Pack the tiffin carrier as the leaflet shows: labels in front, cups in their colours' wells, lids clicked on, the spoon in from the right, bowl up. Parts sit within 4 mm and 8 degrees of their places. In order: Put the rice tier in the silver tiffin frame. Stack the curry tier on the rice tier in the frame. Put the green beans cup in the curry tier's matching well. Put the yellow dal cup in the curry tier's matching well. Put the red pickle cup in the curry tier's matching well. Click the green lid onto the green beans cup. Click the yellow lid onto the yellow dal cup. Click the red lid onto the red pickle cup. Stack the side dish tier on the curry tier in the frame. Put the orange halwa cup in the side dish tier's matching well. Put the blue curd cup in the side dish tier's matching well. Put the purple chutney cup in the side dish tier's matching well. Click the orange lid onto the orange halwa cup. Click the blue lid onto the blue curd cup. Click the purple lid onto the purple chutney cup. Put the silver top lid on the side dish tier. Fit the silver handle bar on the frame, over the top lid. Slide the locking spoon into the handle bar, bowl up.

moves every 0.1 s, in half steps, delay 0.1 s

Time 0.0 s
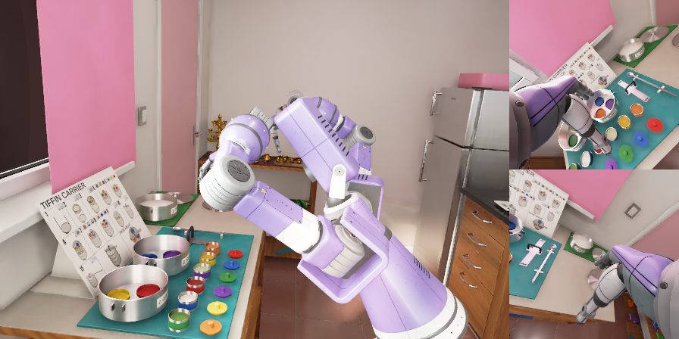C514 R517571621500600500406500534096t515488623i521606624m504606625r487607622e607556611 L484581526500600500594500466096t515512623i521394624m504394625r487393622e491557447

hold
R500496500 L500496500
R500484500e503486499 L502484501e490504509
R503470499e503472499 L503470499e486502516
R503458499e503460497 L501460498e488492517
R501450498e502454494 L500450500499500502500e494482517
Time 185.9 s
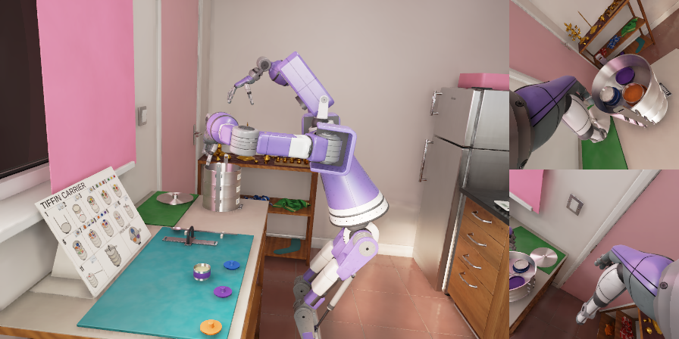C514 R488535744500600500401500511096t515488623i521606624m504606625r487607622e580517753 L456597662479598499507500400039t515490624i515416626m506456574r490460566e498556572

L487494398499496496500e530502426
L490500395500492494500e533500429
L492504396500490494500
L496506395499486496500
L500514396499484496500
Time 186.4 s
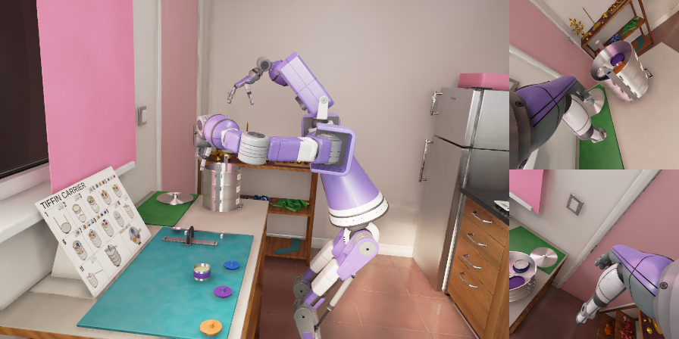C514 R488535744500600500401500511096t515488623i521606624m504606625r487607622e579517753 L453596633483598498513501401039t515490624i515416626m506456574r490460566e506558552

L505518396499480496500
L509522401500478494500e555506439
L512526400502476494500e558504442
L513528401501476496500e564508444
L516534400499476496500e561510452
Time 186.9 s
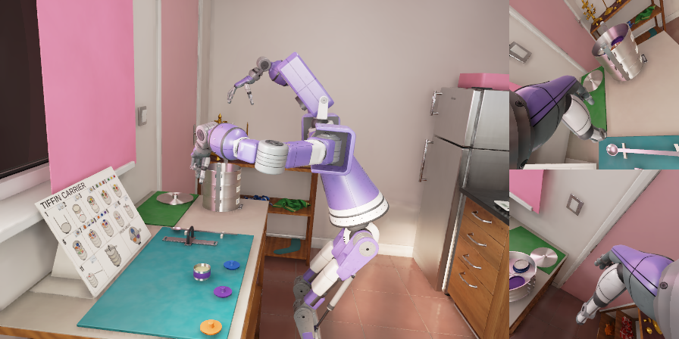C514 R488535744500600500401500511096t515488623i521606624m504606625r487607622e579517753 L455601606487599496531501405039t515490624i515416626m506456574r490460566e521561535

L517534402501478496500
L519534403502478494500
L518532405501480496500
L518536400501482496500
L518534400501484496500
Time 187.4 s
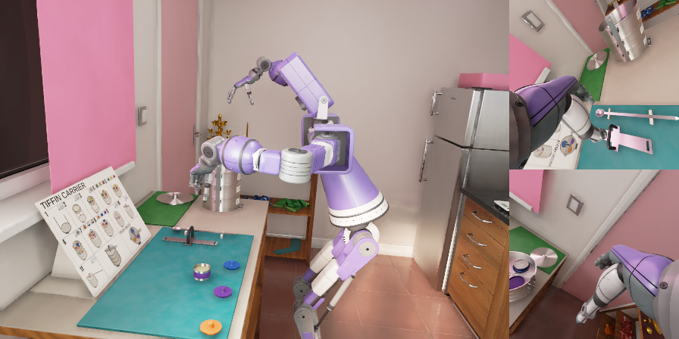C514 R488535744500600500401500511096t515488623i521606624m504606625r487607622e579517753 L460611578492600496551500414039t515490624i515416626m506456574r490460566e539564523

L517532402501486496500
L517532404501490496500
L515532402501492496500
L515532402501494496500
L513532401503496497500
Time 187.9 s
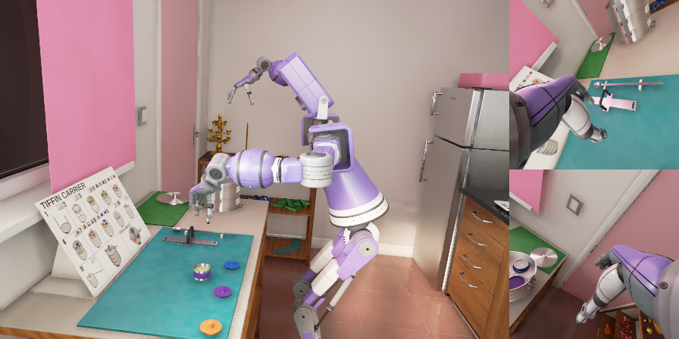C514 R488535744500600500401500511096t515488623i521606624m504606625r487607622e579517753 L465620551496600497560500420039t515490624i515416626m506456574r490460566e551565518

L513532401503496497500
L514534399
L512534405501498498500
L511538408501500496500
L507542431501500496500
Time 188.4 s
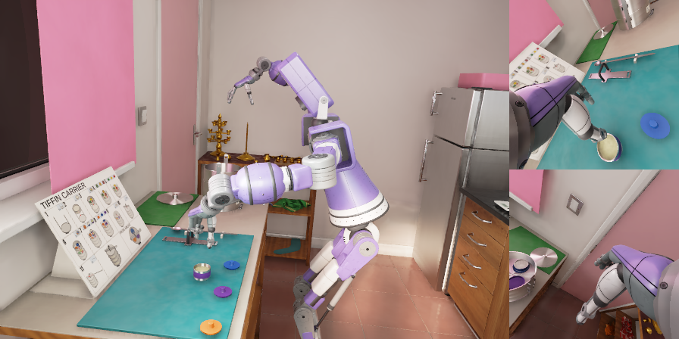C514 R488535744500600500401500511096t515488623i521606624m504606625r487607622e579517753 L469629524498600500563501422039t515490624i515416626m506456574r490460566e553566518

L503546461
L502536488
L501518498
hold
hold
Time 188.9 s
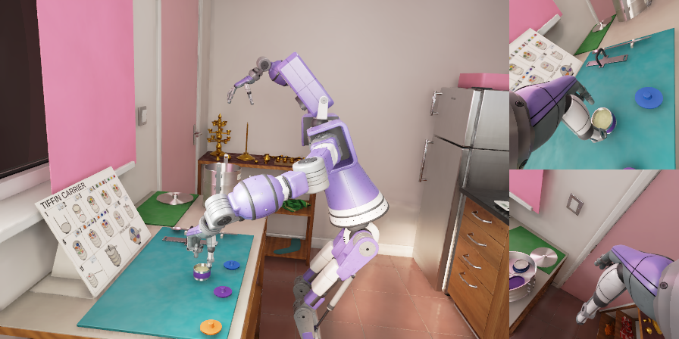C514 R488535744500600500401500511096t515488623i521606624m504606625r487607622e579517753 L470638514500600500563500422039t515490624i515416626m506456574r490460566e548569519

hold
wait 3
L500516500t500502500i501498500
L500530500
L500536500
L499530502
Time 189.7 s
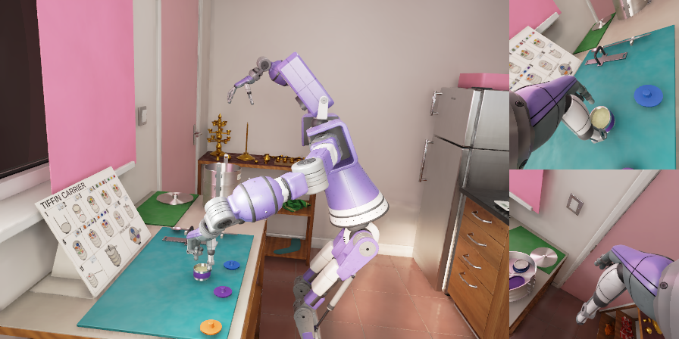C514 R488535744500600500401500511096t515488623i521606624m504606625r487607622e579517753 L471641514500600500563500422041t515491624i515415626m506456574r490460566e547570520

L500518500
hold
hold
Lt500497500i499502500
Lt500492500i499508500
Lt500498500i500504500
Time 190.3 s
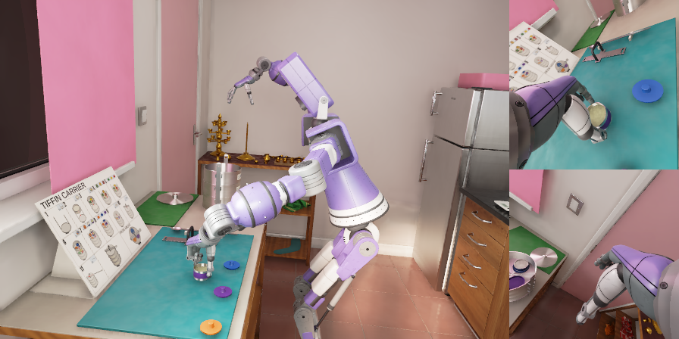C514 R488535744500600500401500511096t515488623i521606624m504606625r487607622e579517753 L470646514500600500563500422040t515490624i515416626m506456574r490460566e546572521

Lt501494500i501506500m500500499r500500499
Lt500499500i500502500m500500501r500500501
Lt500497500i500505500
Lt499500500i500502500m500500501r500500501
Lt500491499i501510499m500500498r500500498
Lt501483497i502517497m500500497r500500497
Lt502478496i502521495m500500497r500500497
Lm500500497r500500497
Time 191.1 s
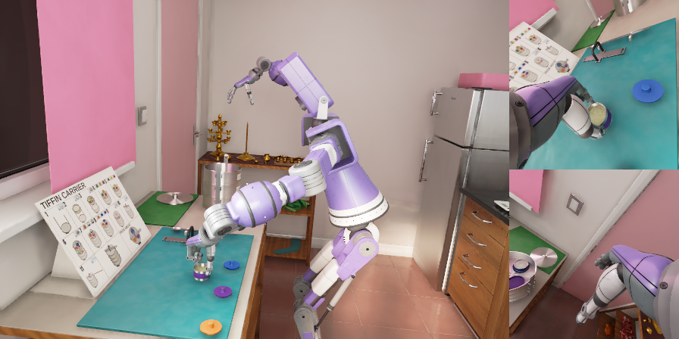C514 R488535744500600500401500511096t515488623i521606624m504606625r487607622e579517753 L470645514500600500563500422029t515484624i515424625m506456572r490460564e546572520

Lt502477496i502522495m500500497r500500497
Lm500500497r500500497
Lm500500497r500500497
Lm500500497r500500497
hold
L500496500m500500497r500499498
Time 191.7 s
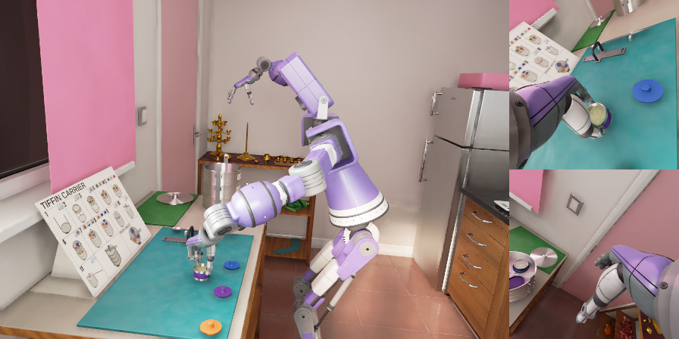C514 R488535744500600500401500511096t515488623i521606624m504606625r487607622e579517753 L470645514500600500563500422029t515484624i515424625m506456567r490460559e546572520

L500480500
L500462506500498500500
L501456532m500499498r500499499
L502456562
L503458584500498500500
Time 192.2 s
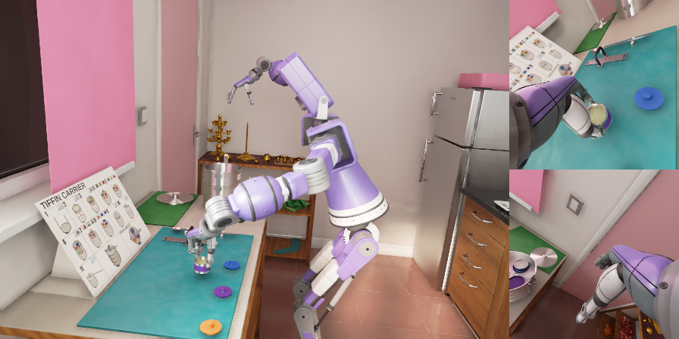C514 R488535744500600500401500511096t515488623i521606624m504606625r487607622e579517753 L471639517500600500564500423029t515484624i515424625m506456564r490459557e549569519

L503462594r499499499
L503462601500498500500
L502462603
L504464605502498501500
L505466601
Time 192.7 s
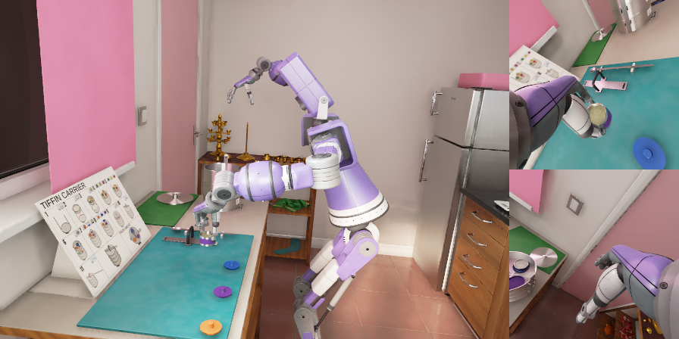C514 R488535744500600500401500511096t515488623i521606624m504606625r487607622e579517753 L471628543500600499565499424029t515484624i515424625m506455563r489457556e556565517

L507464602503498499500
L507464602
L506462604502498501500
L506462604
L509462603e455500514
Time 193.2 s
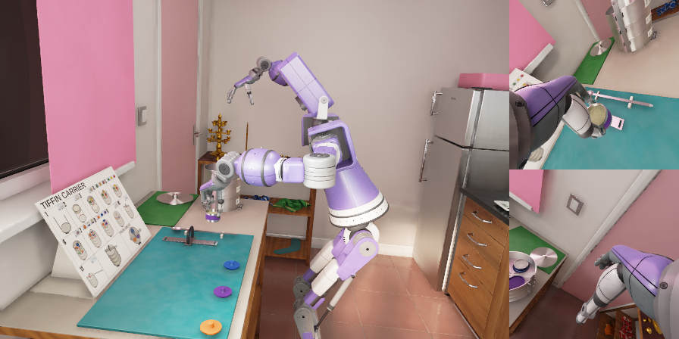C514 R488535744500600500401500511096t515488623i521606624m504606625r487607622e579517753 L473619571500600500566500425029t515484624i515424625m506455563r489457556e552565518

L510462599501498498500
L511460597
L512460599
L512458598500498500500
L516454599
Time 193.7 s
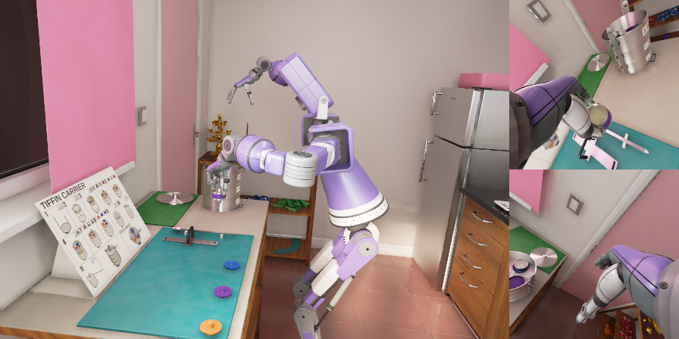C514 R488535744500600500401500511096t515488623i521606624m504606625r487607622e579517753 L475608598500600500567500426029t515484624i515424625m506455563r489457556e538566523

L518454600e429484545
L517456597
L517456597502498501500
L516458599
L516462601
